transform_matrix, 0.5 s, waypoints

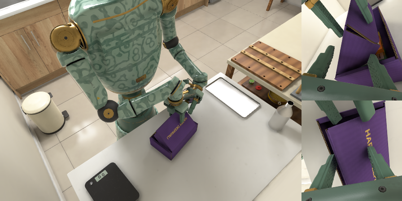R 357 47 135, 6 2 -100, 98 18 6, 55. L 355 115 112, 43 -87 -24, -65 -12 -75, 61. Base. Camera 801 -361 1001, -54 33 -77, 59 80 -7
right matrix: -0.180 0.982 0.060 0.357 0.984 0.179 0.018 0.047 0.007 0.062 -0.998 0.135; gripper: 0.055
left matrix: -0.623 -0.652 0.432 0.355 -0.479 -0.119 -0.870 0.115 0.619 -0.749 -0.239 0.112; gripper: 0.061
base: 0.000 0.000 0.000

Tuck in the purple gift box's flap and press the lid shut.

right matrix: -0.180 0.971 0.158 0.353 0.984 0.178 0.027 0.047 -0.002 0.161 -0.987 0.124; gripper: 0.053
left matrix: -0.623 -0.651 0.432 0.355 -0.487 -0.109 -0.866 0.115 0.611 -0.751 -0.250 0.108; gripper: 0.062
